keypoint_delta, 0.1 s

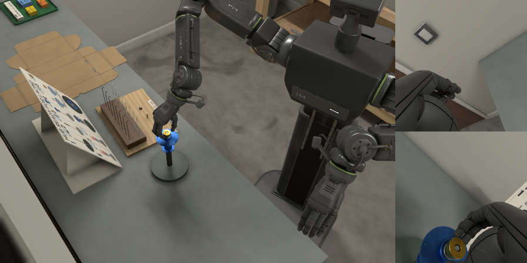R -96 959 819, 1 100 1, -80 2 -60, 30, tips 13 18 104, 20 60 104, 5 60 106, -9 35 52, -18 33 47. L 273 807 440, 0 100 0, 60 0 80, 81, tips 13 10 103, 18 -89 104, 3 -90 105, -11 -90 102, -24 -88 86. Base. Camera 1155, 0 76 65, 100 0 0

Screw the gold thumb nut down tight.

R500500500482500518516499479t500500500i500500501m500501500r500500501l500500501 L500500500 B500500500
